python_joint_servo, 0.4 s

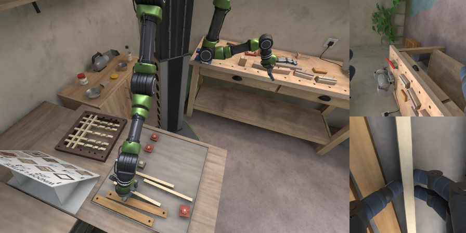R joints 38 29 41 -12 -38 -159, 524 -575 28, -8 10 -99, -62 78 12, 8, tips 0 -12 144, 12 13 146, -12 12 147. L joints 43 -14 132 0 -92 0, 402 520 317, 66 62 -42, -31 -28 -91, 126, tips 0 75 145, 12 -74 147, -12 -74 147. Torso joints 830. Base. Camera 835 -545 882, -56 35 -75, 49 87 4
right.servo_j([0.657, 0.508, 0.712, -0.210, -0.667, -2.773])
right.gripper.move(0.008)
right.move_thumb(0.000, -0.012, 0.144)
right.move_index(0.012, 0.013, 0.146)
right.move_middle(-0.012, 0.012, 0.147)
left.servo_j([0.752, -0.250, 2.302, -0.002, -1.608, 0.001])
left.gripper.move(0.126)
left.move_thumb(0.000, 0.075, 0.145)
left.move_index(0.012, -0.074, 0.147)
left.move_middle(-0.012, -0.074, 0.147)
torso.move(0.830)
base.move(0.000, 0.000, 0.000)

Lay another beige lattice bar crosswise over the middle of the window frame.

right.servo_j([0.658, 0.483, 0.790, -0.200, -0.719, -2.785])
right.gripper.move(0.000)
right.move_thumb(0.000, 0.016, 0.127)
right.move_index(0.012, -0.012, 0.134)
right.move_middle(-0.012, -0.013, 0.134)
left.servo_j([0.753, -0.250, 2.302, -0.001, -1.608, 0.000])
